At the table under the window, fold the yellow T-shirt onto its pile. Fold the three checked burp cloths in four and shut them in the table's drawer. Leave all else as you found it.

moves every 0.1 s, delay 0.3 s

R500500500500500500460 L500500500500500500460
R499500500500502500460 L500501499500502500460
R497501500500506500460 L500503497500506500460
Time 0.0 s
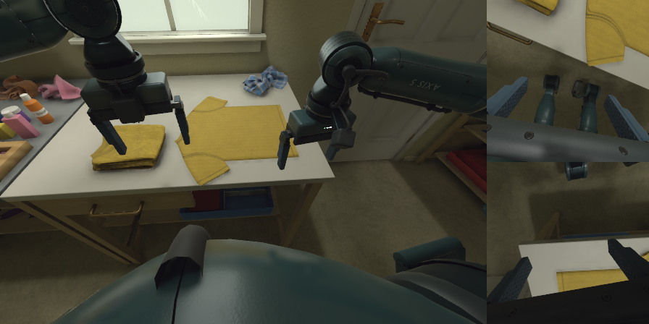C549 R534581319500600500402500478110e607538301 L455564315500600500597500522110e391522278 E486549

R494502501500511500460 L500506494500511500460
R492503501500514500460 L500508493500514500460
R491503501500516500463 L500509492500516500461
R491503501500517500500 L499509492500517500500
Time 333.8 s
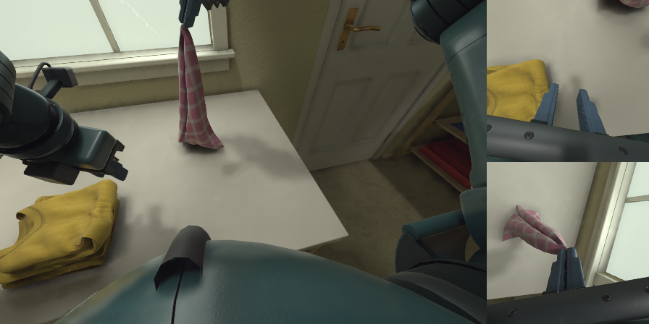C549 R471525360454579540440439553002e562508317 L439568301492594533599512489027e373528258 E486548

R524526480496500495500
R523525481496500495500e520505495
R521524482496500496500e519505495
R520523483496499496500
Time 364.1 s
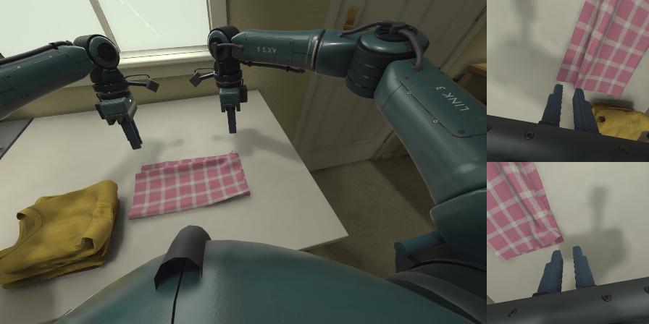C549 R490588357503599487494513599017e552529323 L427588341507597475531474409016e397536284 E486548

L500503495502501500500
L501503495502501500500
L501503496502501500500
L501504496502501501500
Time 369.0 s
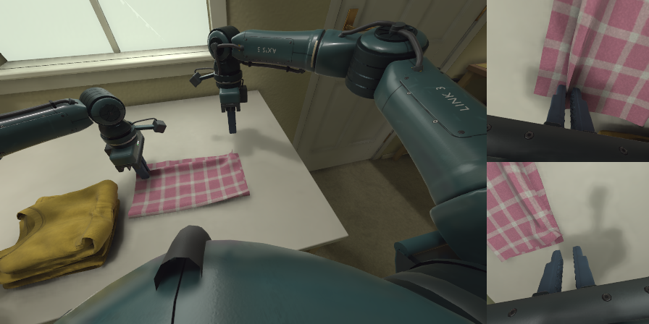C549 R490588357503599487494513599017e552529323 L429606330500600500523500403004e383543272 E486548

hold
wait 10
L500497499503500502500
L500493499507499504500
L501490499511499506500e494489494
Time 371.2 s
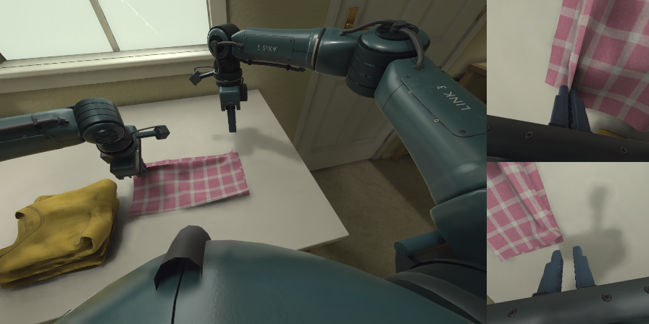C549 R490587357503599487494513599017e552529323 L429599330482593533521536409002e379537268 E486548

L501499500506500503500
L500499500504500502500
L500500500
hold
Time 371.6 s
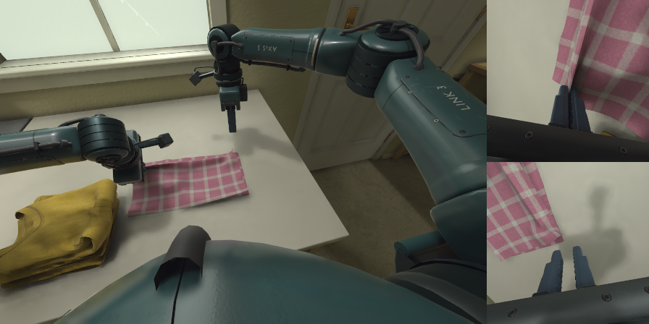C549 R490587357503599487494513599017e552529323 L429598330475585546517551416002e379537267 E486548

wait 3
L499501500
L499503500502500501500
L499505500503500502500
L500505500503501503500
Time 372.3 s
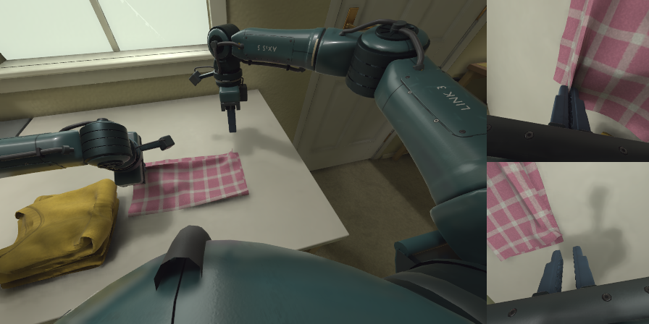C549 R490587357503599487494513599017e552529323 L430598330474584548517553417002e379538267 E486548

L500505500503501503500
L500505499503500503500
L500505498
L501505497502500501500
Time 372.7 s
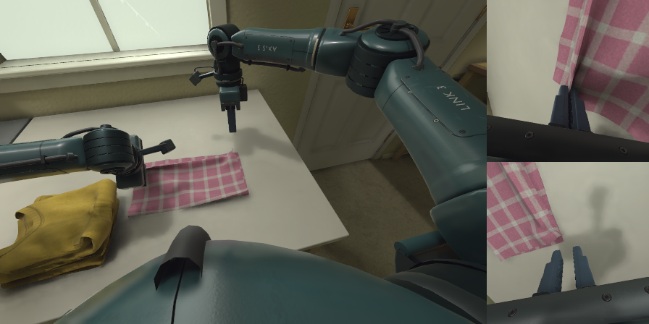C549 R490587357503599487494513599017e552529323 L429599330472581551515556419002e379539268 E486548

L501504497502500501500
L501503496
L501503495501500501500
L501503495
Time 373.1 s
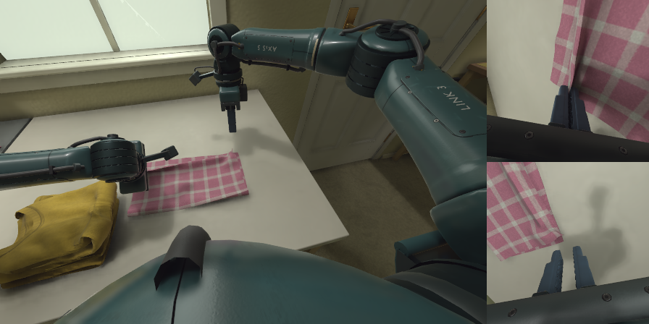C549 R490587357503599487494513599017e552529323 L429601329470579554513559420002e380541268 E486548

L501503496
L501502497
hold
hold
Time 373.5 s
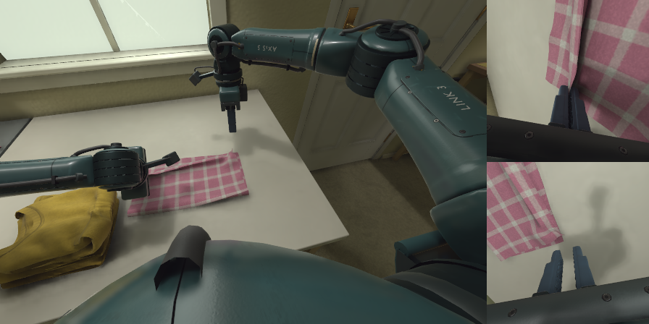C549 R490587357503599487494513599017e552529323 L430603327469578555513561421002e380542268 E486548

hold
L500497500501500501520
L500495500
L501496501
L500498501
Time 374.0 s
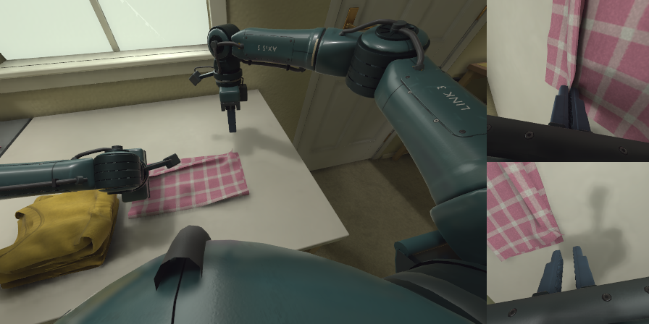C549 R490587357503599487494513599017e552529323 L430603326469578555513561421002e380542268 E486548

hold
hold
hold
L500496500497500498500
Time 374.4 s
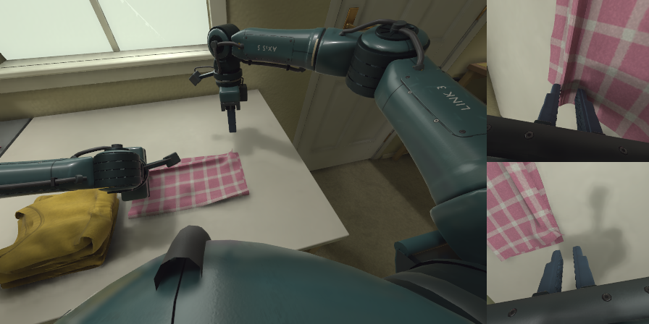C549 R490587357503599487494513599017e552529323 L430602327468577556512561422022e380541268 E486548

L500490500494500495500
L500485501491500493500
Re501500500 L499484502489500491500e495485493
L500488503488502489500
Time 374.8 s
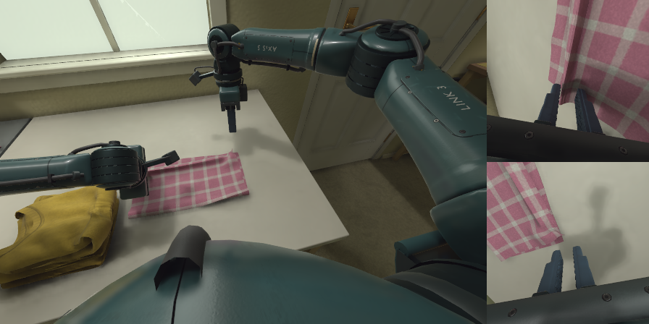C549 R490587357503599487494513599017e552529323 L430600326470579553513559420022e380541268 E486548

L499494505489503489500
L497499508490504488500
L496500513491506487500
L494500516492507487500
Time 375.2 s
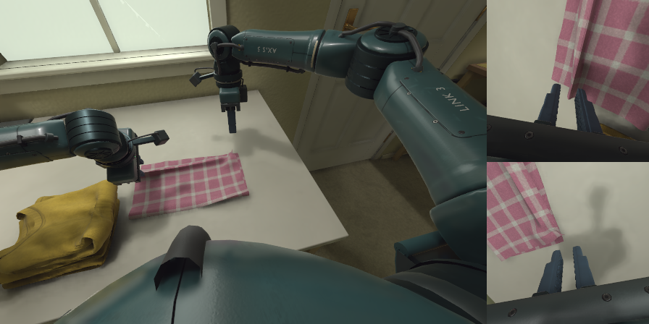C549 R490588357503599487494513599017e552529323 L430596327482590540519543412022e377536265 E486548

L493501518493506488500
L492500519493506488500
L492500518492507487500
L493500516492507487500
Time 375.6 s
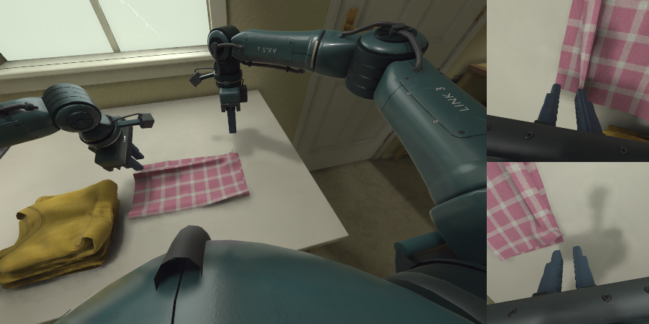C549 R490588357503599487494513599017e552530323 L428595333502596528517528405022e376537263 E486548

L494500514493506487500
L496500510495506487500
L497499507497507487500
L498500504501506488500
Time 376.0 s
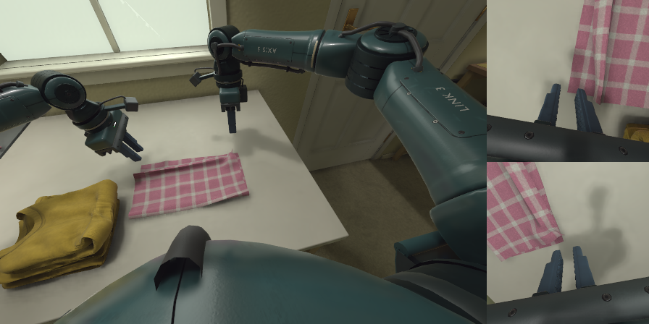C549 R490588357503599487494513599017e552529323 L425595340522596516512513402022e377540265 E486548

L499502503505506487500
L498504502507505487500
L497504503508505487500
L498505502508505486500e496513492
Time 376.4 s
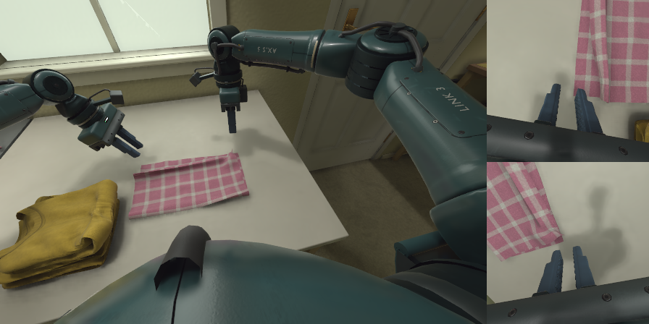C549 R490588357503599487494513599017e552529323 L424595343541590511505510401022e379544266 E486548

L498507501507505486500e497512492
L498507500506505488500
L499506500506504490500
L499504499505503492500
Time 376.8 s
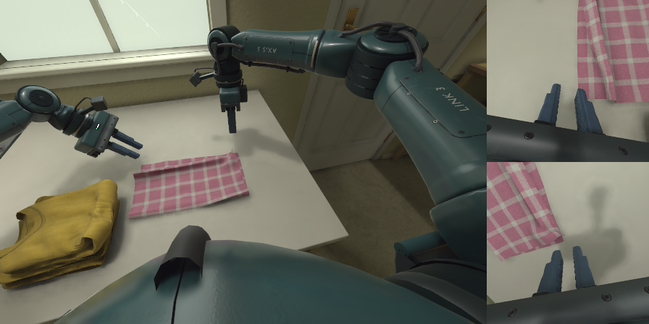C549 R490588357503599487494513599017e552529323 L423597344560579516500520402022e376550262 E486548

L499503499503502494500
hold
hold
hold
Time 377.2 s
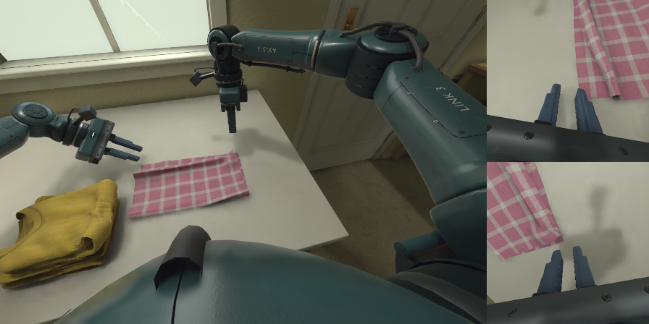C549 R490587357503599487494513599017e552529323 L422599344572567518498528404022e376555260 E486548

L501498499498499503508
L502496498497498506500
L503493496495496510500
L503493495493495513500
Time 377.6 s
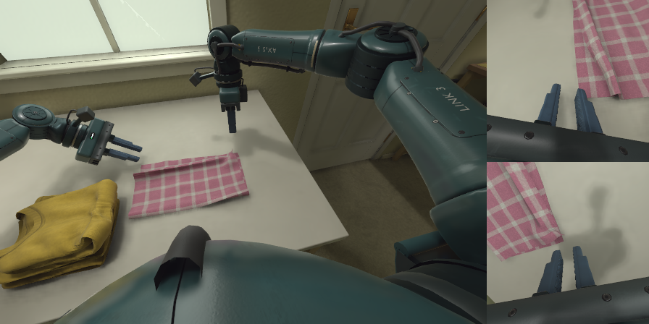C549 R490587357503599487494513599017e552529323 L423599344572567518498527404022e376555260 E486548

L504492495493494514500
L505494494493494513500
L505495492493494513500
L504496492492495513500
